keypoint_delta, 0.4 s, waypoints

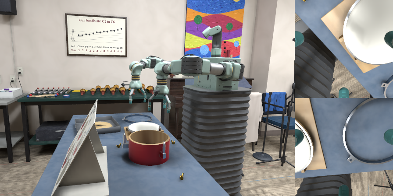R -82 286 1460, 0 100 0, 41 0 91, 119, tips 0 -68 147, 59 34 147, -58 33 147. L 88 287 1220, 0 100 -1, -99 0 -11, 120, tips 0 68 147, 58 -34 147, -59 -34 146. Base. Camera 462, 0 18 98, 100 -2 0

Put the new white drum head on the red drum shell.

R500500500499500496503500504t500500500i500500500m500500500 L501500500494500499503500500t500499500i500500500m500500500 B527569462
